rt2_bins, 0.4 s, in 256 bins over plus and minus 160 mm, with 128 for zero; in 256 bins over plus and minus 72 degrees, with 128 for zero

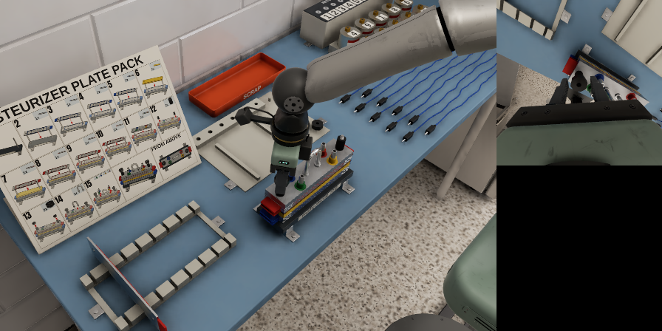R 476 318 1012, 1 0 -100, 58 -81 0, 43. Base. Camera 95 825 1724, 47 -50 -73, -70 -71 4

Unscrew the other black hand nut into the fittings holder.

0 128 128 128 128 128 37 156 128 128 128
